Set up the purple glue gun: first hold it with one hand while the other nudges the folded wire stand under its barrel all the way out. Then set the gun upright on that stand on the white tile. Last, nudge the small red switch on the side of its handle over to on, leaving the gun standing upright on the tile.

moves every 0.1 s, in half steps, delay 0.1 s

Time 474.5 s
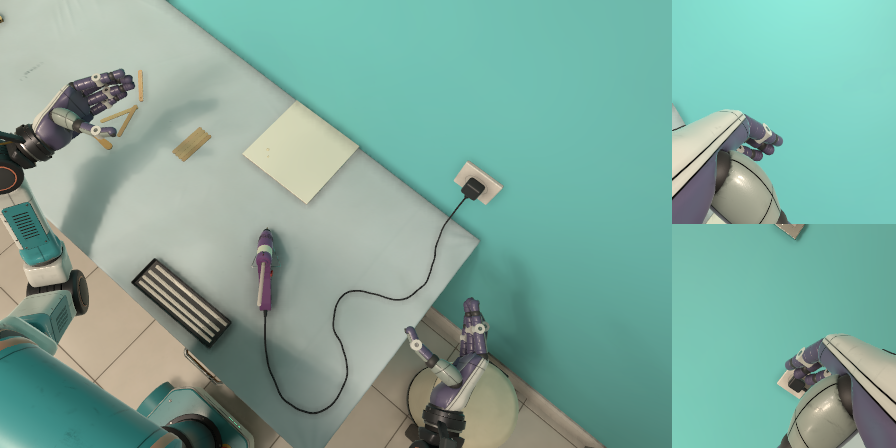C570 R554684278460488591592499540093t515490622i521603619m504605623r487605619l472601598e511750184 L419672365599484499498495400093t515510622i521397619m504395623r487394619l472399598e372751299

hold
R499492498e504490491 L499492498e484492496
R499476498e509468479 L498476497e460472491
R498460497502500499500e509450472 L498460497502500499500e451454487
R499456498e507444473 L499458498e453446486
R500464500e505448476 L500466500e460450486
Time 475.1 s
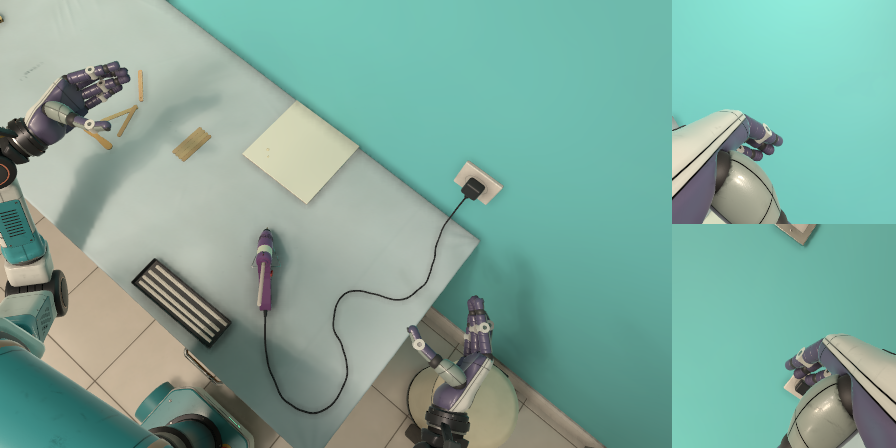C570 R554677277460488591591498540093t515490622i521603619m504605623r487605619l472601598e513744180 L418665365599484499498496400093t515510622i521397619m504395623r487394619l472399598e365745297

R501480502498500501500e504462479 L501478502498500501500e466464489
R501496502e505482485 L501494502e475482493
Le487496498
hold
hold
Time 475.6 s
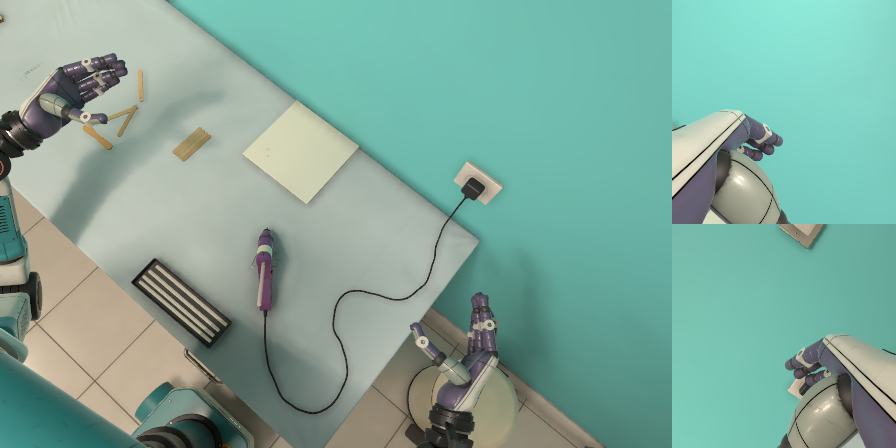C570 R554674278460488591591499540093t515490622i521603619m504605623r487605619l472601598e514736175 L419662365599485499498495400093t515510622i521397619m504395623r487394619l472399598e357737295

hold
Rt502501500i500501499
Rt525514502i501506497m500506499r500502499
Rt552544494i503522488m500516495r499511495l498503498
Rt556572475i504528481m500535483r497521488l495508495
Rt527586458i504525480m500532482r496528480l492513489
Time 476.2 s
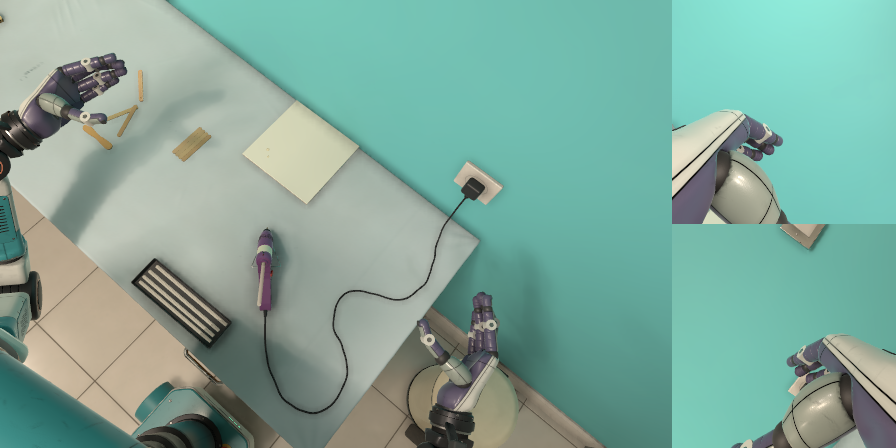C570 R554674278460488591591499540085t556517621i523619612m504617620r487613616l470603597e514736175 L419662365599484499498495400093t515510622i521397619m504395623r487394619l472398598e357737295

Rt489572458r496524479l492513488
Rt478541476i501505495m501510491l494509491
Rt490512492i500499501m501505494l497504495
Rt495497504i496485514m500491507r500498503
Rt493483511i491456525m499450523r501470521l500489509
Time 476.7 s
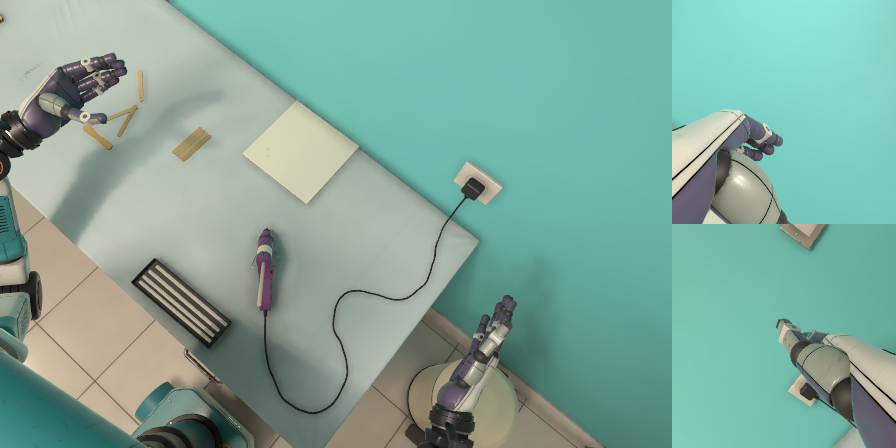C570 R554674278460488591591499540026t562599576i526636598m505647601r482641594l461618584e514736175 L419662365599484499498495400093t515510622i521397619m504395623r487394619l472398598e357737295

Rt482470511i492430522m500414510r505421518l506454519
Rt472460502i497431508m502409478r508403486l515427503
Rt472463495i500458498m502444470r507427463l518431476
Rt480475493i501483497l506461472
Rt491489495i500495498m501494492l505487482
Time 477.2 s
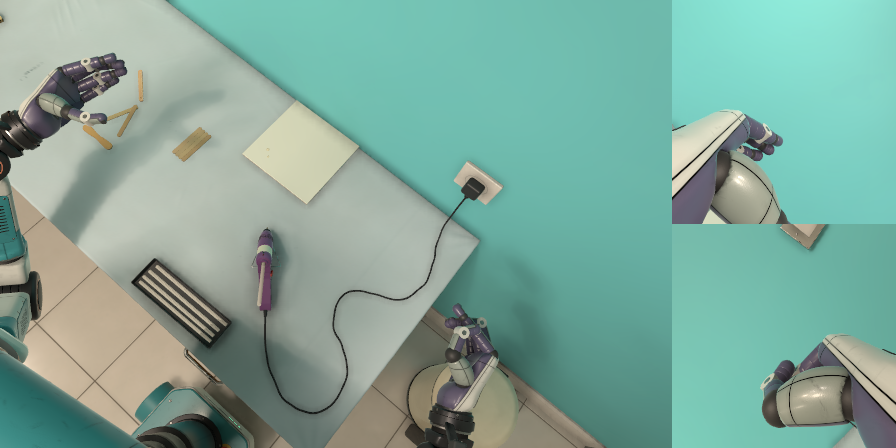C570 R554674278460488591591499540000t533558586i518555621m505544599r490539595l474546592e514736175 L419662365599484499498495400093t515510622i521397619m504395623r487394619l472399598e357737295

Rt496497497i500497499m501496493r500498494l504497493
R498502501t498499499m500497494l502498496 L509498495t500498500i500502501m500502500r500502500l500501501
R497508506496496500500t497498499i500498500 L529500483504502502500t500494501i500503501
R496514514492492498500i500499500 L552502470507504505500t500499500i500501500m500501500r500503500
R495518519490490499500t499499499i500499500m500500499 L573502458508504507500t500498500i500502501m500503500r500503500l500502501
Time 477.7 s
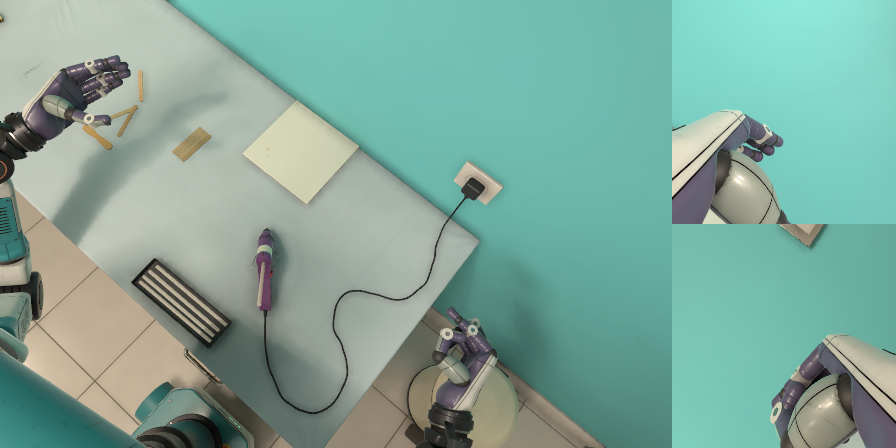C570 R554675279458490590591500542000t522545581i518550619m506536588r491531578l480532571e516735175 L423662362599486498497497400093t515506622i521399620m504397623r488396619l472399599e358737295

R492522523488490500500 L585502451508504507500t500497500i500503501m500505500r500505500l500503502
R492522523487490498500 L587504450508506507500i500506502m500505500r500505500
R491522524487488498500 L585506451508506507500t500494500i500508502m500506500r500505500l500503502
R491524524487488498500 L580506451509506508500t500492500i500504501m500505500r500504500l500503501
R491524524487490498500 L575508454509506508500t500490500i500505501m500507500r500506500l500505502
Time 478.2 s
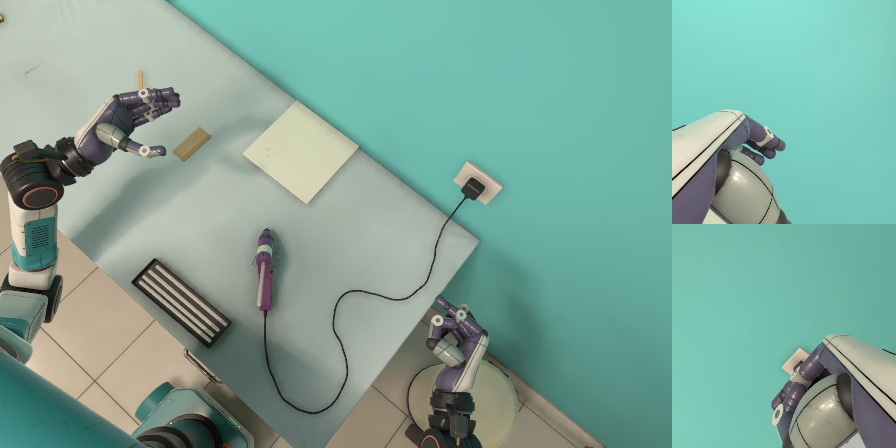C570 R551681285449500586586504550000t522545580i518549619m506536587r491531578l480532571e519732176 L444664350599492493493504400084t515503622i521405622m504403623r488403620l472403601e366739296

R492524523487490498500 L567514459508506507500t500491500l501506503
R492522523489488497500 L558518464509508508500t500498500i500503501m500505500r500504500l501504502
R491524524487488498500 L550522467515510514500t500499500i500505501m500505500r500504500l500505502
R491522524487488498500 L541526472519512517500i500505501m500505500r500504500l500502501
R491522524487490498500 L531530478522514518500t500499499i500504500r500504500l500503501
